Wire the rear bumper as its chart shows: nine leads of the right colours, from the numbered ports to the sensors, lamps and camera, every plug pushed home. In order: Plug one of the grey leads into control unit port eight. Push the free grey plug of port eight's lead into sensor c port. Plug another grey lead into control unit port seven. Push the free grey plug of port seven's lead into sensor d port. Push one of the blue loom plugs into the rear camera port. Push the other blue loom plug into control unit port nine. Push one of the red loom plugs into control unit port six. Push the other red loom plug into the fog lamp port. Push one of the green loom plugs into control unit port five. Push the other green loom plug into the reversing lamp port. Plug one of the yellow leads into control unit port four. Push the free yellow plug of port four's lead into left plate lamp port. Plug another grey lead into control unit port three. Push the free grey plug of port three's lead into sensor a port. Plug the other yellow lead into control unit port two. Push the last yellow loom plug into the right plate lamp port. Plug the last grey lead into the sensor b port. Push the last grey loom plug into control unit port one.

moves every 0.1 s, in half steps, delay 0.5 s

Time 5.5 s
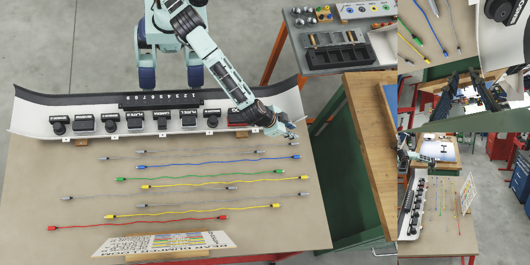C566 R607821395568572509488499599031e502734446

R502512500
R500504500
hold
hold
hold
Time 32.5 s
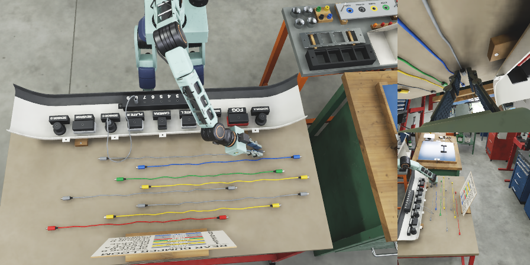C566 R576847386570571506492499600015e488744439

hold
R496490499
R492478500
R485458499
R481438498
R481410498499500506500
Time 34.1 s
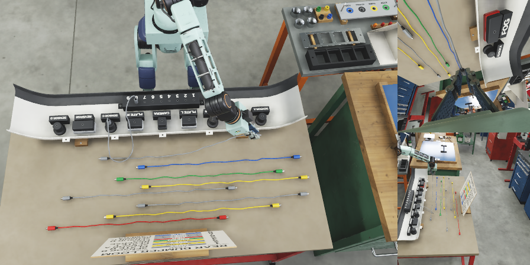C566 R564807389553585504493500600014e493717457

R380502552499498545500
R378502552499498545500
R378502554499500545500
R378502554499500547500
R380500554499500547500
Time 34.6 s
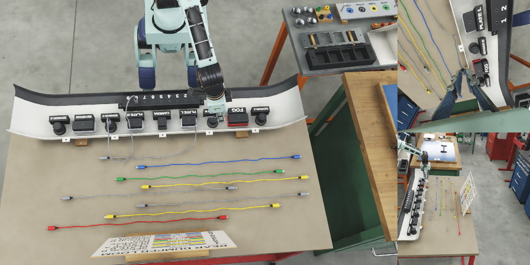C566 R532804403518598500493501600014e492702476

R380500552499500545500
R376500555497500547500
R378504554497500549500
R389512550497498547500
R419544534498498541500
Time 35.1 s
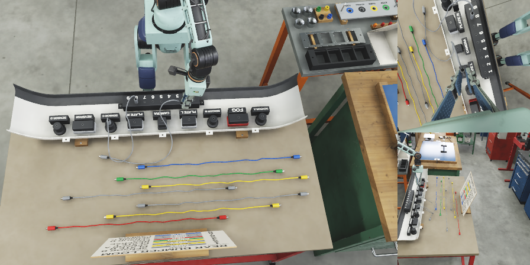C566 R499804417477597498492500600014e492695491

R455574519498500533500e537530426
R481582508500500522500
R495574505
R501552504
R502530502
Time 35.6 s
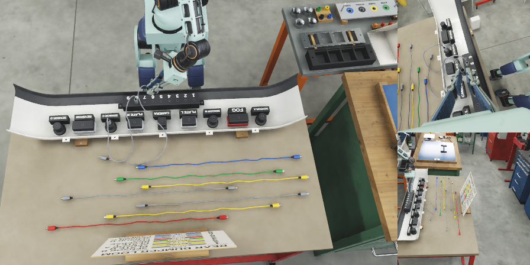C566 R468806431439579495492501600014e492692498

R500514500
hold
hold
hold
hold
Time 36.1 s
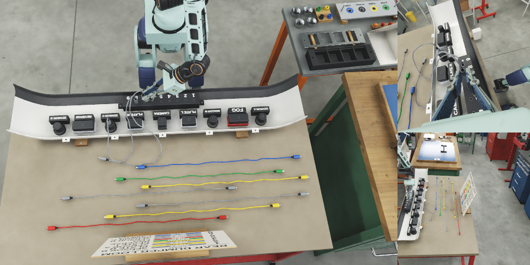C566 R464824433429570494492500600014e500700482

hold
R500502500
R502504502
R502506502
R500508502
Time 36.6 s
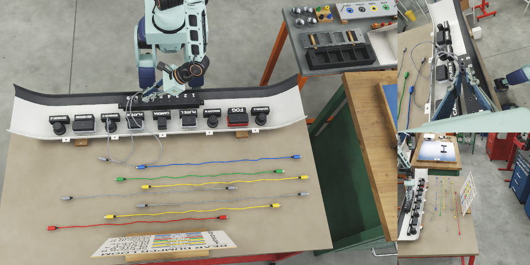C566 R464825433430571494492500600014e501701481

R500510502
R500512500
R500512500
R500512500
R500510500
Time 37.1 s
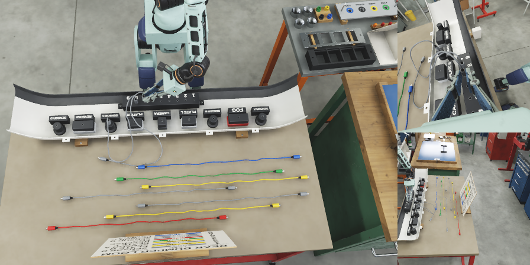C566 R464826433429571494492500600014e501701480

R500512500
R500512500
R500514500
R500518500
R500518500
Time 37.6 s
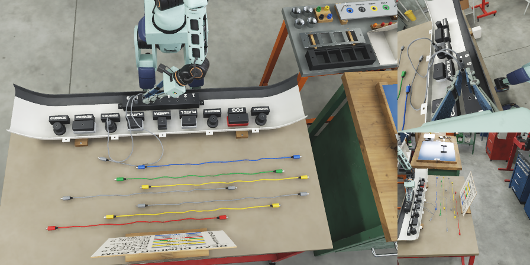C566 R464829433429571494492500600014e502703478

R500516500
hold
R498518500
hold
hold
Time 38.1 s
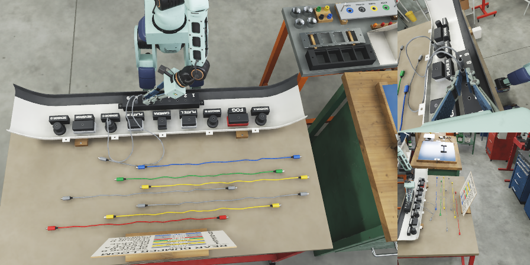C566 R464831433428569494492500600014e504704476

R498508502
R498502502
R498500502
R500500502502500498510
R500500502502500500508
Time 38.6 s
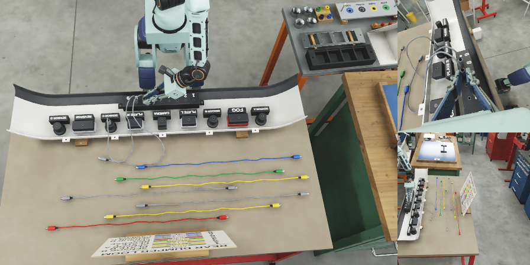C566 R464831433428569494492501600014e504705475

hold
hold
hold
hold
R506494499
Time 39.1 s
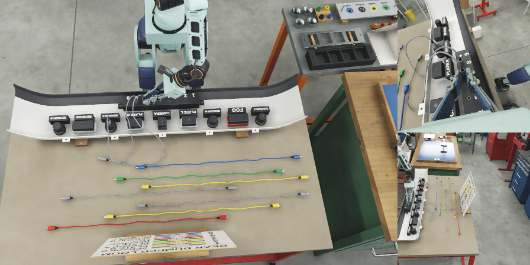C566 R464831433429571494492500600019e503704476

R516484501
R531468502500498498500
R539452503499494496500
R532436498502478487500
R518430488504462479500
R494444456507454474500
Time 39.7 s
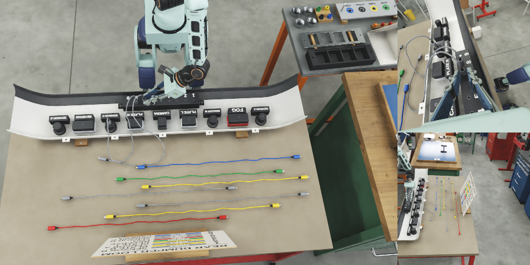C566 R465830433429571495492500600022e503704477

R476464419510452476504
R466482388510456480500
R461494381511460482505
R458500376511460484500
R456502380513460483500
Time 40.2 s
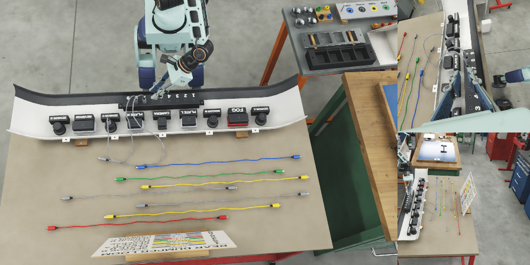C566 R472815432441579482471500596022e495694494

R459504396515456483500
R460504410519450482503
R462502428521446482500
R465504444523444483500
R470504459526444487500
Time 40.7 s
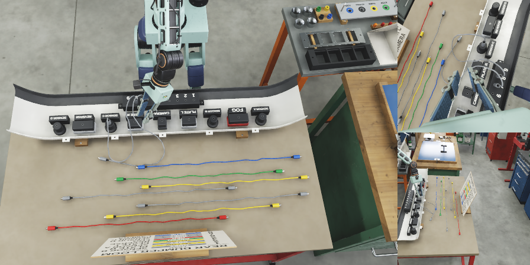C566 R461811398469591474434499575028e484696487

R474504468527446491500
R473502475529446494500
R470504481530444496500
R473504487529444501500
R474502493529446504500
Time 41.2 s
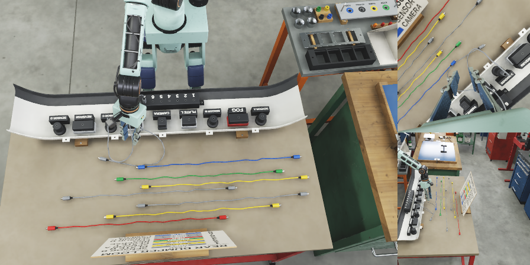C566 R452811381493598484408500539031e468705472

R477500496530446506500
R475502497529446511500
R473502499527444513500
R475500499526444517500
R475500497524446520500
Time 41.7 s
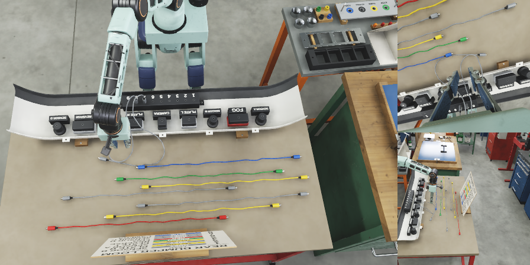C566 R444811375499599511401500488031e457725454

R475500497523446522500
R473502495521446524500
R475506495519446525500
R479532496515446526500e521460514
R483562495511448526500e517466513
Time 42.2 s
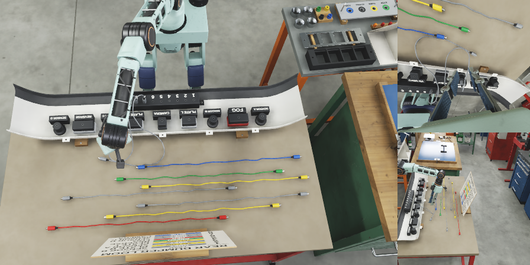C566 R437811374474591531423500436031e465747440

R487592498508460521500
R494610499505472513500
R490598502502484508500
R485576505
R487552505498498500500
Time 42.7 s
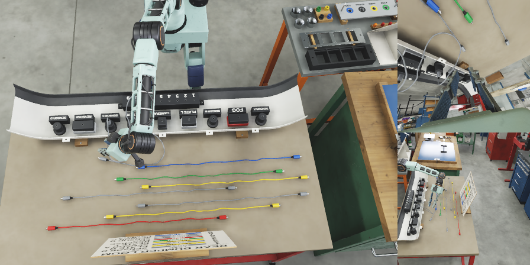C566 R431816373442578525460500409031e471742440

R490530502
R496514501
R498504500
hold
hold
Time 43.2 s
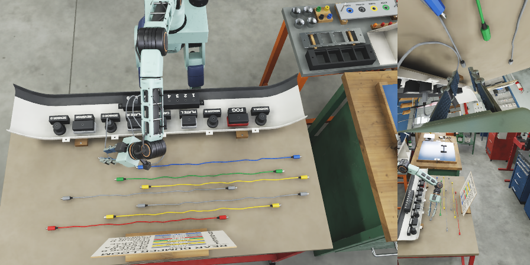C566 R427841374431570516477500403031e474747438

hold
R498502498500498500496
R497506496502498500492
R495512497
R494516499
R494512501
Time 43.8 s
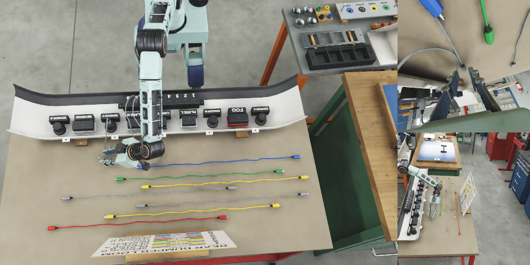C566 R426843374431571515478499403031e473748438

R496508501
hold
hold
R500502500500498498478
hold
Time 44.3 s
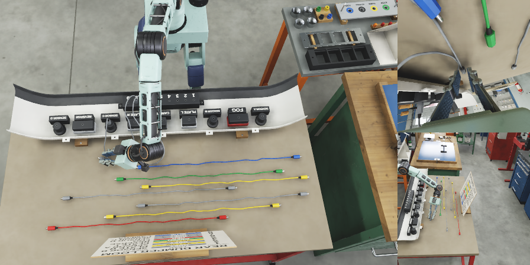C566 R425846374431570516478500402023e473750437

R500502500500500500500
hold
hold
hold
hold
